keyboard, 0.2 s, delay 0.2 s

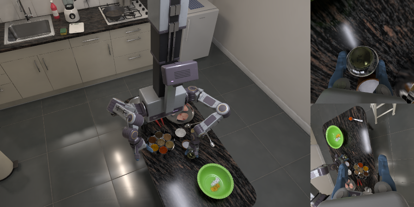R -48 1066 562, 36 92 -15, -87 28 -41, 72. L 285 1459 770, -8 96 -27, -97 0 26, 69. Base. Camera 2305, 1 76 66, 100 -1 0

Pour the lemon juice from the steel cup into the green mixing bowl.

L> d1 r36 s2 x10
